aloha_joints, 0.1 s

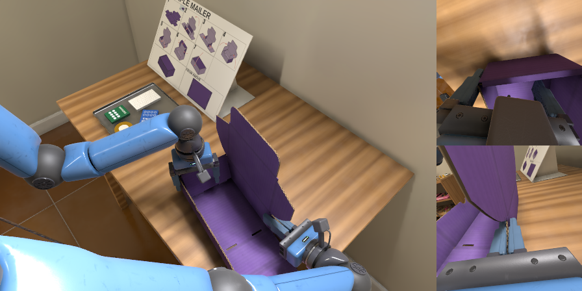R joints 23 31 34 68 -105 61, 534 -192 55, 0 98 -22, 100 0 -1, 6. L joints -27 11 97 2 -105 90, 463 13 54, 4 -5 -100, 88 -47 6, 94. Torso joints 657. Base. Camera 203 -388 774, 41 49 -77, 76 -64 0
[-0.471, 0.196, 1.693, 0.032, -1.832, 1.563, 1.00, 0.404, 0.544, 0.598, 1.192, -1.831, 1.056, 0.07, 0.657, 0.000, 0.000, 0.000]

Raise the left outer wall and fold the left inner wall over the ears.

[-0.469, 0.197, 1.690, 0.034, -1.829, 1.563, 1.00, 0.401, 0.554, 0.582, 1.183, -1.840, 1.047, 0.00, 0.657, 0.000, 0.000, 0.000]
